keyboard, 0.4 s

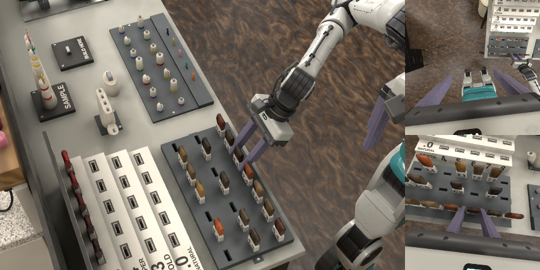R 105 1168 777, -46 87 -19, -40 0 92, 43. L 305 693 437, 0 100 0, -56 0 83, 128. Camera 1991, 1 81 59, 100 -1 0

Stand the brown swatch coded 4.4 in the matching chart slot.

R> f2 x20
